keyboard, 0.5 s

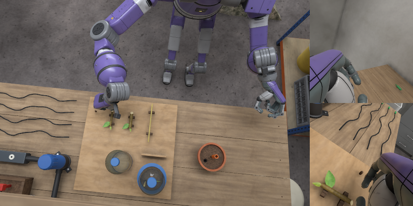R -191 957 228, 17 98 -5, -98 18 10, 9, tips 17 30 106, 18 64 108, 6 43 74, -10 40 66. L 433 828 174, -36 57 -74, -90 0 44, 11, tips 17 -29 107, 17 -65 108, 6 -44 74, -10 -40 66. Base. Camera 1859, 1 97 26, 100 -1 0

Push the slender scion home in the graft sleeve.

R> d1 f6 s2 i1
